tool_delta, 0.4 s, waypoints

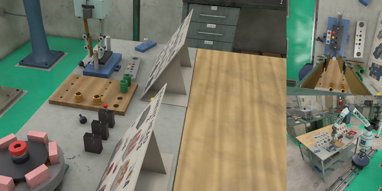R -198 543 1143, 0 100 0, 97 0 -22, 34. Base. Camera 1515, 1 56 83, 100 -2 0

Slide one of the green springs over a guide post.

R484520452500501500516 B501500500
